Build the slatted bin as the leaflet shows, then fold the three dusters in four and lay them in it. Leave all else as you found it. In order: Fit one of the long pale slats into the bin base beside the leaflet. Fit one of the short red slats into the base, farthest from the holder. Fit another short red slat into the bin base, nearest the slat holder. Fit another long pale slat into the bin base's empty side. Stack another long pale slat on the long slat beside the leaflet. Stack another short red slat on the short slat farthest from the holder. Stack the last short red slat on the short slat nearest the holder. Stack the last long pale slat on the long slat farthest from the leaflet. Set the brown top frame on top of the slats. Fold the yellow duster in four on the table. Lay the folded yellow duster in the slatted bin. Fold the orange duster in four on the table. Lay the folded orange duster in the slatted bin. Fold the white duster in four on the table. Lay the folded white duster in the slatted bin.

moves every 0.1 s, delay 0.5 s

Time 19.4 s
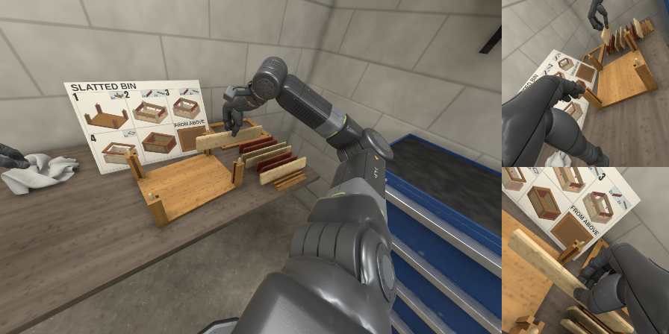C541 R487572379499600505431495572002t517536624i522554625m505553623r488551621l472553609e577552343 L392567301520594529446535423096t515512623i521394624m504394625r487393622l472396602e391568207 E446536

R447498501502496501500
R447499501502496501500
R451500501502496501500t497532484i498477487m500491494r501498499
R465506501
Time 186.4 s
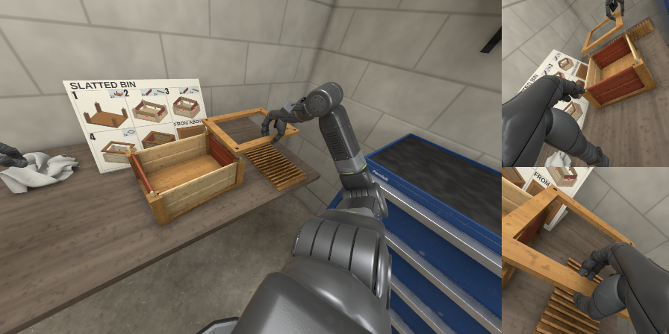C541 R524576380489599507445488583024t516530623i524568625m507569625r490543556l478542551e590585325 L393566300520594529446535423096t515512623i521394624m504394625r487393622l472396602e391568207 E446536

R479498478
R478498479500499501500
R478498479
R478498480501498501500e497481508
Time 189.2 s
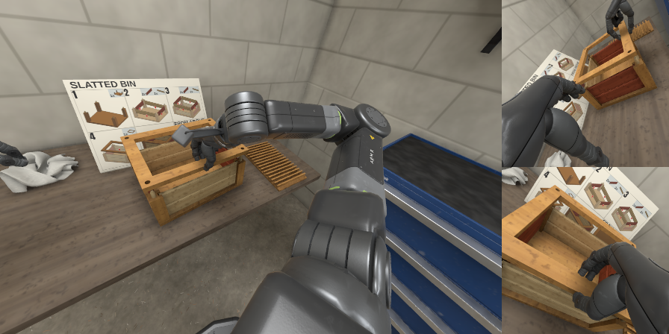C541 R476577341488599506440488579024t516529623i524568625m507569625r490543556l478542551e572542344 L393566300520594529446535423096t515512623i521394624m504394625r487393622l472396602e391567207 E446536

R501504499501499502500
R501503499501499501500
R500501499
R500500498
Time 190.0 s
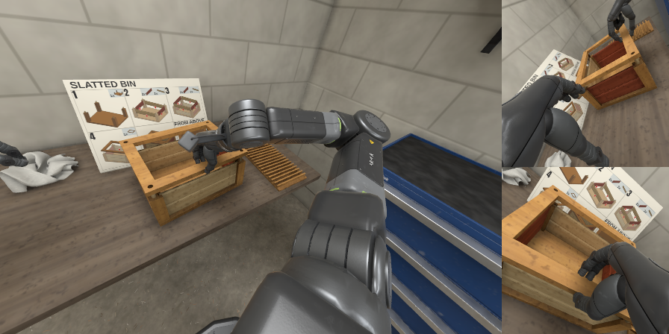C541 R477581341487599506438487578024t515529623i524568625m507569625r490543556l478542551e574546344 L393566300520594529446535423096t515512623i521394624m504394625r487393622l472396602e391567207 E446536

hold
hold
hold
hold
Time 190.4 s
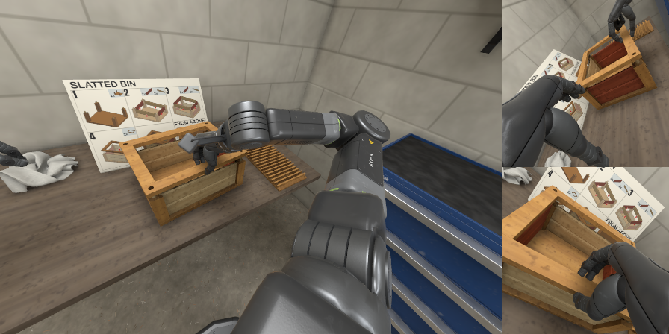C541 R477581341487599506438487578024t515529623i524568625m507569625r490543556l478542551e574546344 L393566300520594529446535423096t515512623i521394624m504394625r487393622l472396602e391567207 E446536

hold
Rt502523493
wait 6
R500498499500500501500
hold
R500498499500501502500
hold
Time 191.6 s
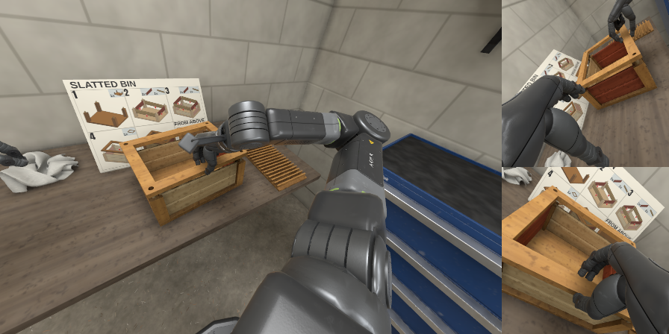C541 R477581341487599506438487578024t515529624i524568625m507568625r490543556l478542551e574546344 L393566300520594529446535423096t515512623i521394624m504394625r487393622l472396602e391567207 E446536

hold
R500498499501501501500
hold
hold
R501498498500500501500
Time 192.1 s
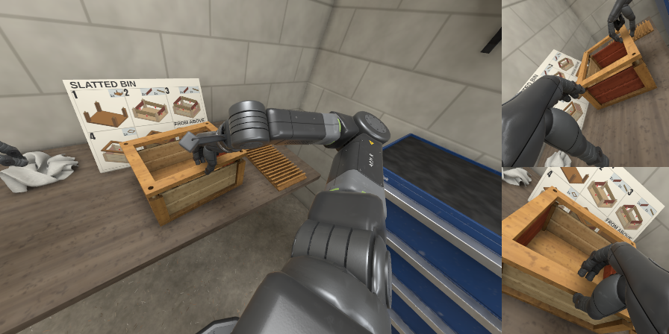C541 R476581341485599505439487578024t515529624i524568625m507568625r490543556l478542551e574546344 L393566300520594529446535423096t515512623i521394624m504394625r487393622l472396602e391567207 E446536

Rt503524492i498487496
hold
R500498499
hold
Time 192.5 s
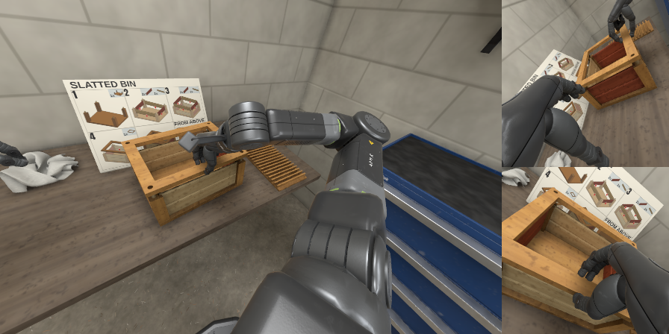C541 R476581342485599505440487579024t515528624i524568625m507568625r490543556l478542551e574546344 L393566300520594529446535423096t515512623i521394624m504394625r487393622l472396602e391567207 E446536

hold
hold
hold
R500498499
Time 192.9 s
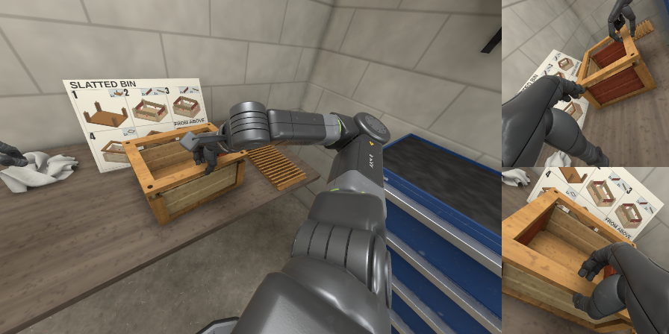C541 R476581341485599504440487579024t516529624i523568625m507568625r490543556l478542551e574546344 L393566300520594529446535423096t515512623i521394624m504394625r487393622l472396602e391567207 E446536

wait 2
R501499499
hold
R501500498
R500500498502500501500
R500500498
R500500499
R500500499
R500501499
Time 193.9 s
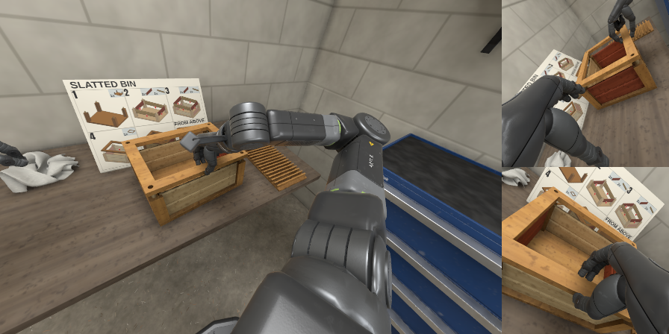C541 R476582342485599504440487579024t516529624i523568625m507568625r490543556l478542551e574547344 L393566300520594529446535423096t515512623i521394624m504394625r487393622l472396602e391567207 E446536

R501501499
R501500499
R501500499
R500500498
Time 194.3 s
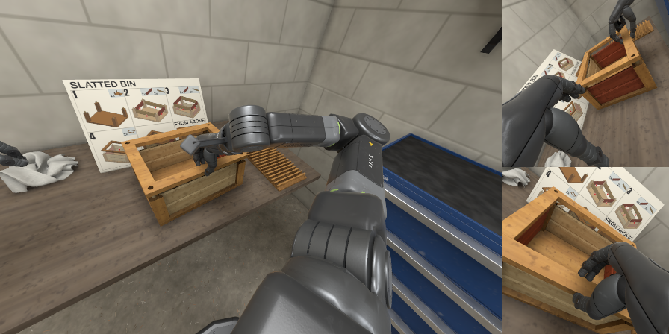C541 R476582342484599505440486579024t516529624i523568625m507568625r490543556l478542551e574547344 L393566300520594529446535423096t515512623i521394624m504394625r487393622l472396602e391567207 E446536

R500501498
hold
R501500499
hold
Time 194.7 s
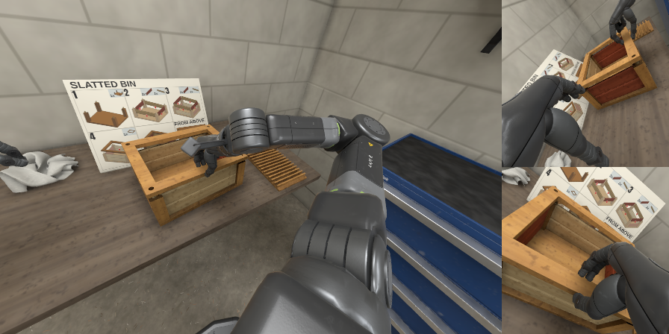C541 R476583342484599505440486579024t516529624i523568625m507568625r490543556l478542551e575548344 L393566300520594529446535423096t515512623i521394624m504394625r487393622l472396602e391567207 E446536

hold
hold
hold
R500499499
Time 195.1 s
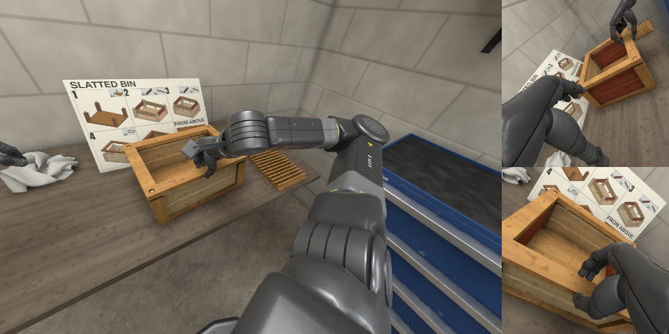C541 R476584341484599505440486579024t516529624i523568625m507568625r490543556l478542551e575548344 L393566300520594529446535423096t515512623i521394624m504394625r487393622l472396602e391567207 E446536

R500499499500500500500
R500500499
R500500499500500500500
hold
R500500499500500500500
R500500498
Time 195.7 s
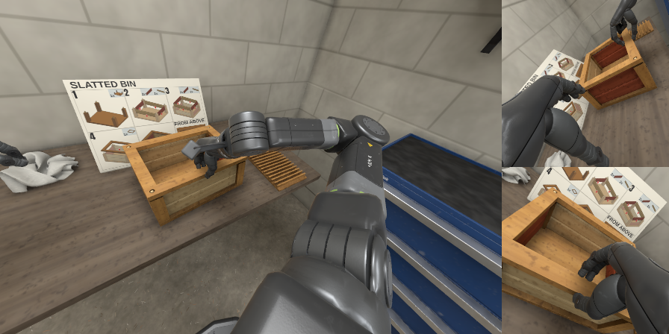C541 R476585342484599505440487579024t516528624i523568625m507568625r490543556l478542551e575548344 L393566300520594529446535423096t515512623i521394624m504394625r487393622l472396602e391567207 E446536

R501500498
R501500498500500500500
R501500499
R500500499
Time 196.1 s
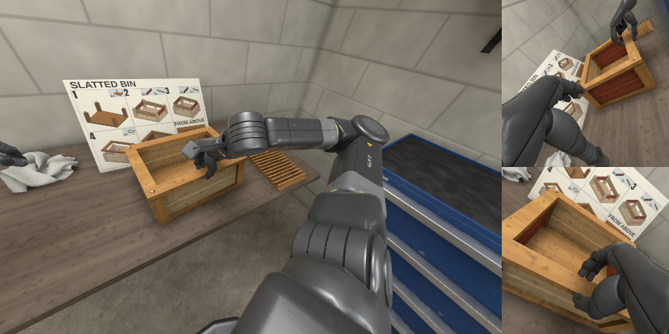C541 R476586342485599504439488579024t516529624i523568625m507568625r490543556l478542551e575548344 L393566300520594529446535423096t515512623i521394624m504394625r487393622l472396602e391567207 E446536

R500501499
R500501499500500500500
hold
hold
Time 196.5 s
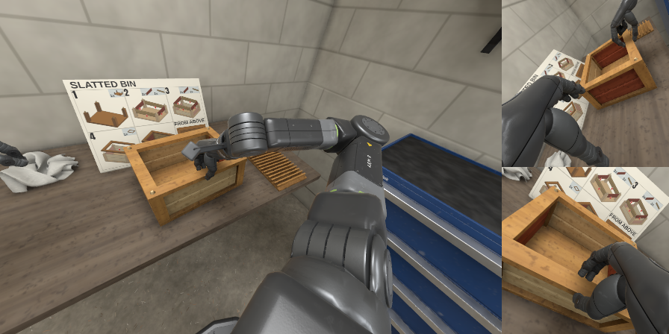C541 R477586342486599503439489579024t516528624i523568625m507568624r490543556l478542551e575548344 L393566300520594529446535423096t515512623i521394624m504394625r487393622l472396602e391567207 E446536

Rt502519494i500491497m498488494
R500500499t500506498i500497499m499496498
R501499499t500499500i500501500m501500500
Rt500499500i499501500m501501500
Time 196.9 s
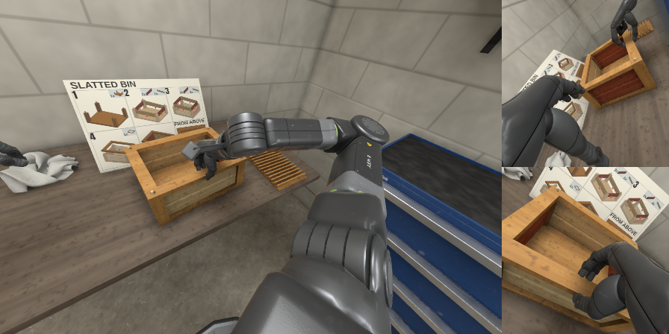C541 R476587342486599503439489578024t516528624i523567625m507568624r490543556l478542551e574548344 L393566300520594529446535423096t515512623i521394624m504394625r487393622l472396602e391567207 E446536

R501499498500500500500t500499500i500502500m501502500
Rt500498500i500502500m500502500
Rt500493500i500506500m500506500r500499501l500499501
Rt500492501i500507501m499507501r500499502
Ri500504501m499504501r500498506l501498505
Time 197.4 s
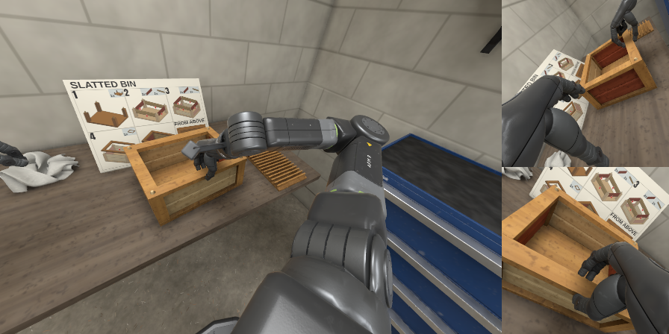C541 R476587342486599503439489578028t516526624i523569625m507569624r490543556l478542551e575548344 L393566300520594529446535423096t515512623i521394624m504394625r487393622l472396602e391567207 E446536

R500498499t500497500r500499504l501499504
R500494499r500499507l501499506
R500488499
R499480499500500499500r500499503l501500503
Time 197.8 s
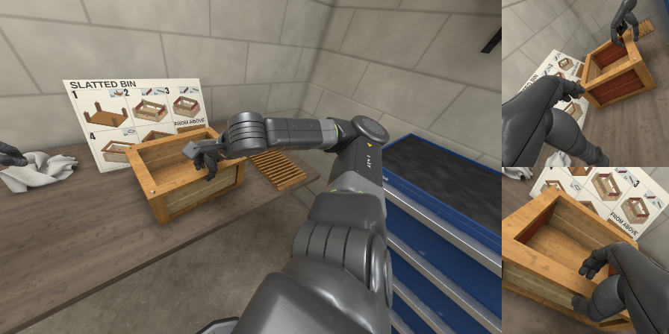C541 R476587342486599502439489578039t515521624i523575625m507575624r490542557l478541551e575548344 L393566300520594529446535423096t515512623i521394624m504394625r487393622l472396602e391567207 E446536

R498475500500500497500r500500502
R497472503501499494500l500500501
R496473504501499493500
R496477504501499493500
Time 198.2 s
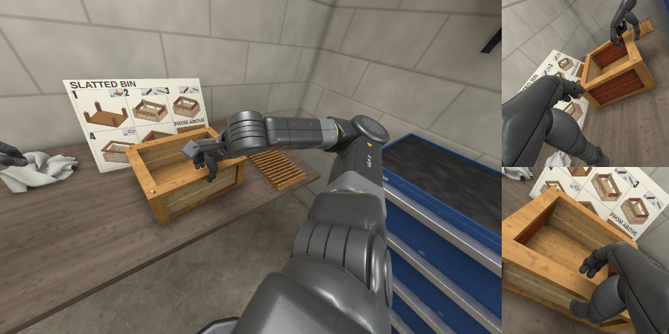C541 R476586342486599502439489578043t515518624i523576626m506576625r490541563l478539557e575548344 L393566300520594529446535423096t515512623i521394624m504394625r487393622l472396602e391567207 E446536

R496483503501499495500
R498491501
R500496500
hold
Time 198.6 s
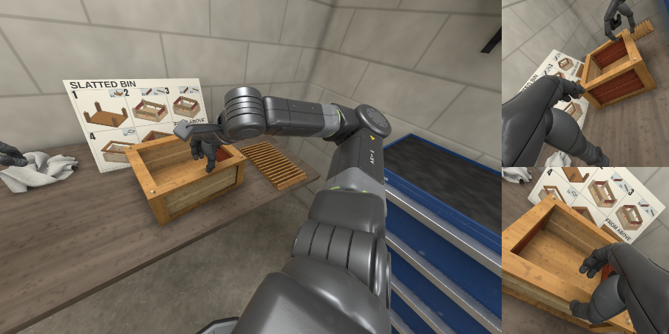C541 R476575343492600503438493578043t515518624i523576626m506576625r490540566l478539559e571539344 L393566300520594529446535423096t515512623i521394624m504394625r487393622l472396602e391567207 E446536

hold
hold
E507499
E528498
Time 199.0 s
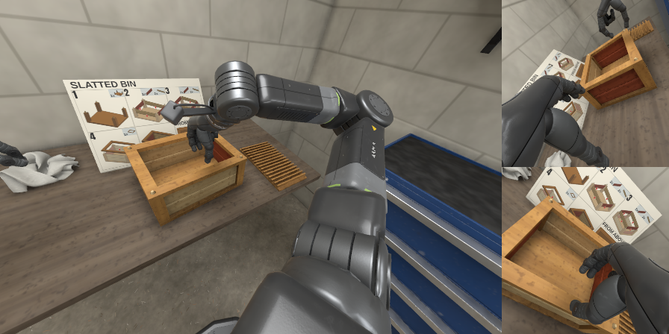C541 R475571344497600503437495577043t515518624i523576626m506576625r490541566l478539559e568535344 L393566300520594529446535423096t515512623i521394624m504394625r487393622l472396602e391567207 E446536

E559497
E593495
E622493
E643491
E653491
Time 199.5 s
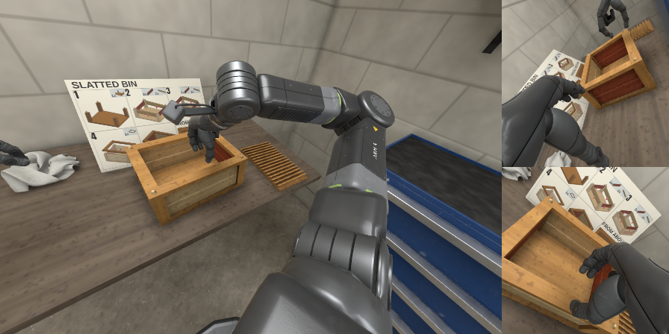C541 R478571345497600504439495579043t515518624i523576626m506576625r490541566l478539559e571535342 L395566303521594528444535425096t515512623i521394624m504394625r487393622l472396602e390567210 E447535

E650491
E636492
E609494
E574496
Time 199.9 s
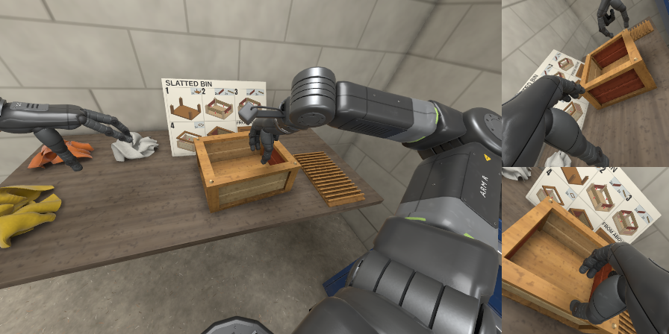C543 R529571342499600505479495598043t515518624i523576626m506576625r490541566l478539559e612534300 L436565340531594517417535456096t515512623i521394624m504394625r487393622l472396602e392567258 E472534

hold
hold
hold
hold
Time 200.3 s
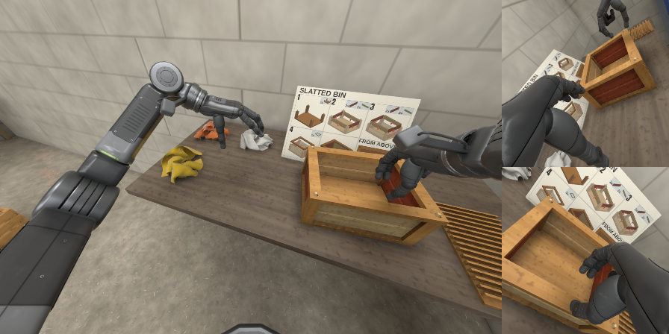C542 R585571306502600505536495593043t515518624i523576626m506576625r490541566l478539559e632534225 L506565356535594497407535508096t515512623i521394624m504394625r487393622l472396602e425567311 E506532

hold
hold
hold
B501503498
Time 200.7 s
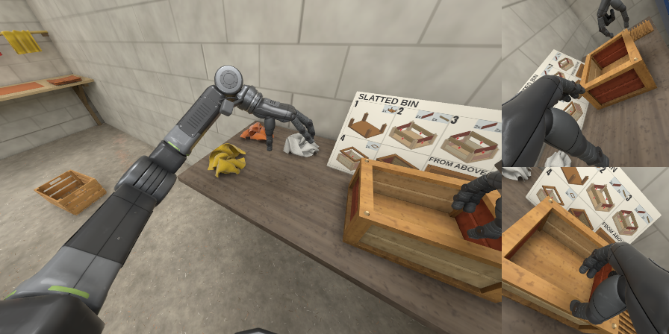C541 R595571294502600504548495588043t515518624i523576626m506576625r490541566l478539559e630535207 L524566353534594492409535521096t515512623i521394624m504394625r487393622l472396602e436567320 E514532

B502510493
B505522486
B508534478
B511544471
B513552466
B515559461
R500499499 B517564457
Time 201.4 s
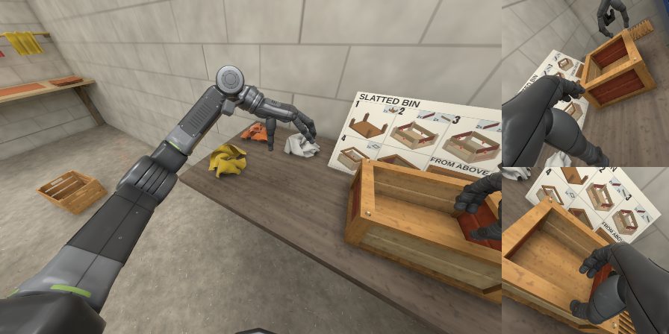C541 R594571294502600504548495587043t515518624i523576626m506576625r490541566l478539559e627534207 L523566353534594492409535521096t515512623i521394624m504394625r487393622l472396602e435567322 E514532

B518566456
B518567456
B517565457
B516562459
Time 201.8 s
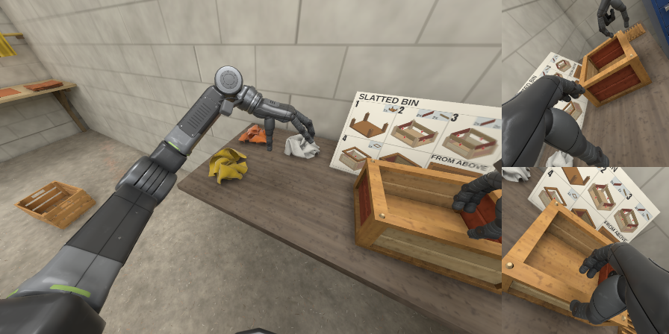C541 R594571294502600504548495587043t515518624i523576626m506576625r490541566l478539559e626534207 L523566354534594492409535521096t515512623i521394624m504394625r487393622l472396602e435567323 E514532

B514555463
B512547469
B510538475
B507527482
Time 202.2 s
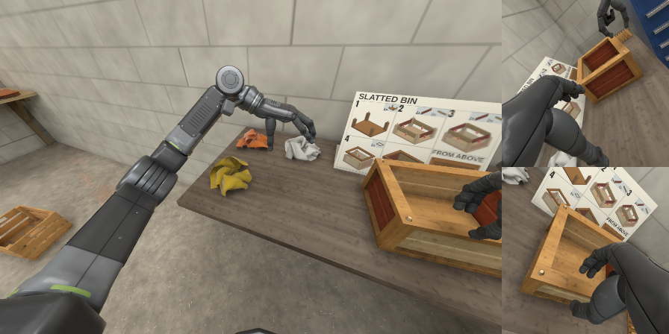C541 R595571294502600504548495587043t515518624i523576626m506576625r490541566l478539559e627534207 L524566353534594492409535521096t515512623i521394624m504394625r487393622l472396602e435567323 E514532

B504515489
hold
hold
hold
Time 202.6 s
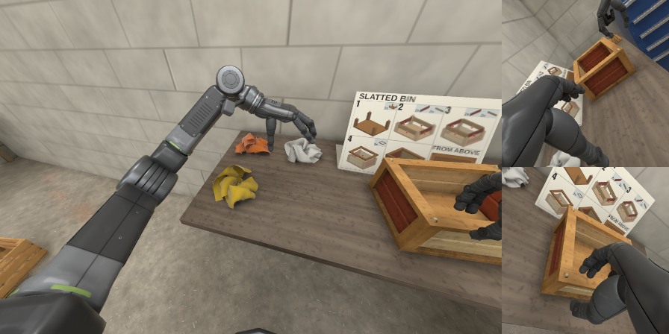C541 R595571293502600504548495587043t515518624i523576626m506576625r490541566l478539559e629535206 L524566353535593492409536521096t515512623i521394624m504394625r487393622l472396602e437567321 E514532

hold
hold
E499500
E487505
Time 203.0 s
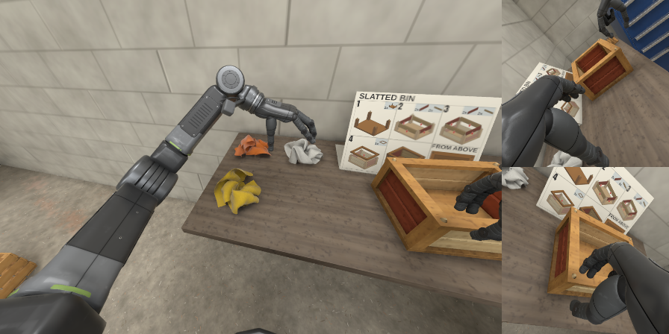C541 R595571293502600504548495587043t515518624i523576626m506576625r490541566l478539559e631535206 L524566353535594492409535521096t515512623i521394624m504394625r487393622l472396602e437567320 E514532

E467512
E452517
E455515
hold
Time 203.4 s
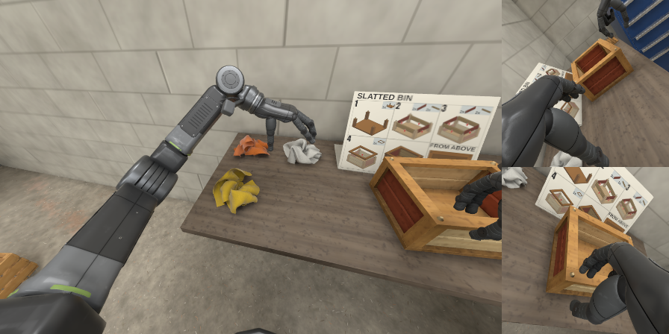C541 R595571294502600504548495587043t515518624i523576626m506576625r490541566l478539559e630534207 L524566353534594492409535521096t515512623i521394624m504394625r487393622l472396602e436567320 E514532

hold
hold
hold
hold
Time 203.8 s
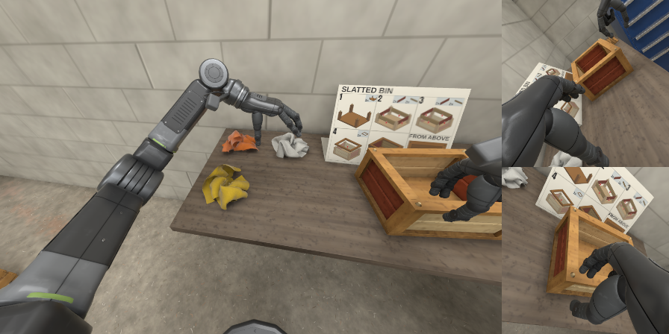C544 R586570306502600505537495593043t515518624i523576626m506576625r490541566l478539559e631534224 L508565356535594496407535510096t515512623i521394624m504394625r487393622l472396602e426566313 E507534

hold
hold
hold
Li501500500r500511501l500502501
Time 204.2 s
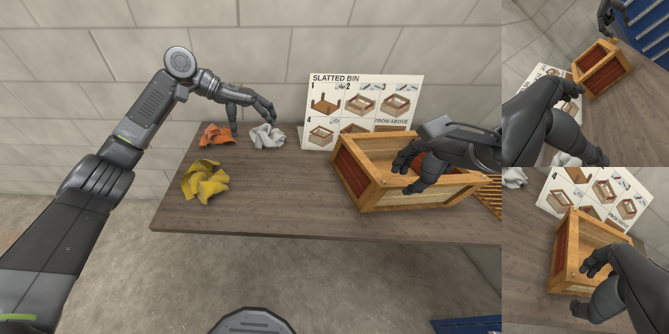C545 R581570312501600505530495595043t515518624i523576626m506576625r490541566l478539559e632533234 L499564357535594499406535503096t515512623i521394624m504394625r487393622l472396602e420566307 E503535

Li502500500m501500500r500542494l502524507
Li502500500m502500500r502563467l506554496
Lm502500500r503550448l507561468
Ll505538455
Ll501511465
Ll500500486
Li501502501r500500495l500499494
R498497499 L496500497500498501500t500494501i501509501m500506500
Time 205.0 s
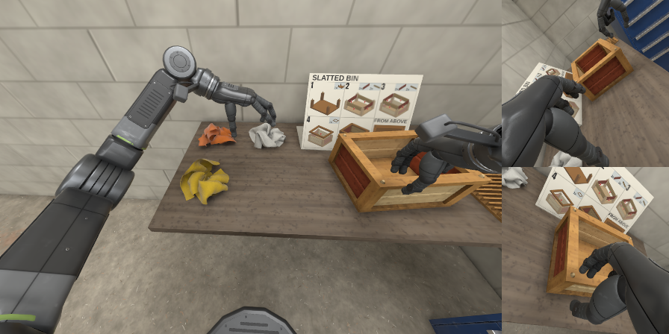C545 R581570312501600505530495595043t515518624i523576626m506576625r490541566l478539559e632533234 L499564357535594499406535503096t515512623i523394624m505394625r488450602l476438605e420566307 E503535

R497496499500499500500 L492501494499495502500t500489501i500514501m500512500
R496493500501498500500 L485503490498490503500t500488501i500512500m500512500
R494492500501497500500 L479505486497485504500t500487500i500510500m500512500
R494490501501497500500 L474507484497483504500t500488500i500511500m500512500
